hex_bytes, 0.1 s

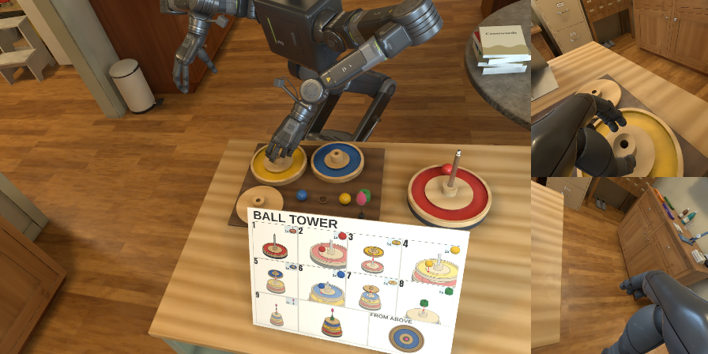R -327 624 1020, 0 100 0, -75 0 -66, 96, tips 15 -12 123, 21 106 124, 4 106 125, -13 107 122, -28 104 102. L -120 811 855, -36 91 23, 53 0 84, 41, tips 15 -19 124, 24 -75 126, 6 -75 125, -10 -40 66, -21 -39 60. Base. Camera 885, -14 73 67, 98 19 0

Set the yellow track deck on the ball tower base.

8057FD7FF8008008000008008008008008008008008008008008008008008008007D980B8478008008009D37FF7D880080982480980081F801800800800800800800800800800
